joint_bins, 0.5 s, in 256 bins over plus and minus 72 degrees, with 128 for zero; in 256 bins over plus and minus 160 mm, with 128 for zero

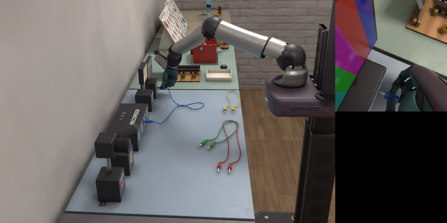R joints 22 75 -33 53 45 43 43, 645 -383 40, 34 43 -83, 0 -89 -46, 1, tips 16 35 106, 18 57 108, 7 45 63, -10 43 55, -22 42 51. Torso joints 803. Base. Camera 358 1635 864, 12 -90 -42, -99 -11 -4

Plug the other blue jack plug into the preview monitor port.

128 128 128 127 128 128 128 0 128 125 130 128 131 130 128 128 128 128 128 128 128 128 128 128 128 128 128
